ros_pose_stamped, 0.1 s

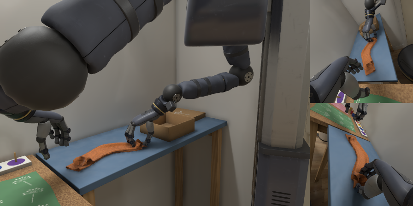R 333 -91 15, 10 5 -99, 90 43 11, 26, tips 16 31 122, 21 71 125, 4 75 125, -12 73 122, -28 75 110. L 463 186 98, 0 -11 -99, -2 99 -11, 55, tips 15 -12 124, 21 -82 125, 4 -82 125, -12 -83 122, -28 -85 109. Base. Camera -8 660 357, 34 -91 -22, -94 -34 -3
right_pose: {position: {x: 0.3331, y: -0.0907, z: 0.0148}, orientation: {x: 0.534, y: 0.844, z: 0.049, w: 0.030}}
right_gripper: {position: 0.0264}
right_thumb: {thumb_x: 0.0158, thumb_y: 0.0312, thumb_z: 0.1220}
right_index: {index_x: 0.0211, index_y: 0.0707, index_z: 0.1249}
right_middle: {middle_x: 0.0044, middle_y: 0.0746, middle_z: 0.1246}
right_ring: {ring_x: -0.0123, ring_y: 0.0733, ring_z: 0.1218}
right_little: {little_x: -0.0279, little_y: 0.0753, little_z: 0.1095}
left_pose: {position: {x: 0.4629, y: 0.1859, z: 0.0978}, orientation: {x: 0.011, y: -0.999, z: 0.054, w: 0.001}}
left_gripper: {position: 0.0554}
left_thumb: {thumb_x: 0.0147, thumb_y: -0.0116, thumb_z: 0.1244}
left_index: {index_x: 0.0210, index_y: -0.0820, index_z: 0.1253}
left_middle: {middle_x: 0.0038, middle_y: -0.0820, middle_z: 0.1254}
left_ring: {ring_x: -0.0123, ring_y: -0.0827, ring_z: 0.1218}
left_little: {little_x: -0.0277, little_y: -0.0848, little_z: 0.1094}
base: {forward: 0.0000, left: 0.0000, turn_left: 0.000}

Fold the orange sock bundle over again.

right_pose: {position: {x: 0.3346, y: -0.0897, z: 0.0137}, orientation: {x: 0.533, y: 0.843, z: 0.055, w: 0.035}}
right_gripper: {position: 0.0135}
right_thumb: {thumb_x: 0.0158, thumb_y: 0.0392, thumb_z: 0.1210}
right_index: {index_x: 0.0211, index_y: 0.0637, index_z: 0.1239}
right_middle: {middle_x: 0.0044, middle_y: 0.0686, middle_z: 0.1246}
right_ring: {ring_x: -0.0123, ring_y: 0.0673, ring_z: 0.1218}
right_little: {little_x: -0.0279, little_y: 0.0693, little_z: 0.1095}
left_pose: {position: {x: 0.4628, y: 0.1856, z: 0.0983}, orientation: {x: 0.011, y: -0.999, z: 0.054, w: 0.001}}
left_gripper: {position: 0.0556}
left_thumb: {thumb_x: 0.0148, thumb_y: -0.0114, thumb_z: 0.1244}
left_index: {index_x: 0.0209, index_y: -0.0827, index_z: 0.1253}
left_middle: {middle_x: 0.0039, middle_y: -0.0819, middle_z: 0.1254}
left_ring: {ring_x: -0.0123, ring_y: -0.0833, ring_z: 0.1217}
left_little: {little_x: -0.0276, little_y: -0.0853, little_z: 0.1094}
